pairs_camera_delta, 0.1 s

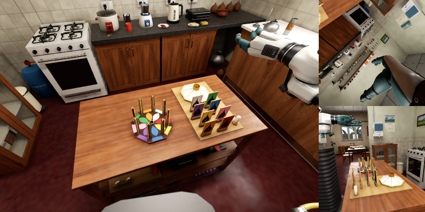R 356 -250 523, 23 -74 63, -97 -11 23, 96, tips 15 -12 123, 23 106 124, 6 106 125, -10 40 66, -21 39 60. Base. Head -7 47. Camera 1547, 0 -67 -74

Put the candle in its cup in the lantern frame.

position x=+47 y=+11 z=+29 rotation rx=-4.4 ry=-9.6 rz=+19.9 thumb thumb_x=+0 thumb_y=+0 thumb_z=+0 index index_x=+0 index_y=+0 index_z=+0 middle middle_x=+0 middle_y=+0 middle_z=+0 ring ring_x=+0 ring_y=+0 ring_z=+0 little little_x=+0 little_y=+0 little_z=+0
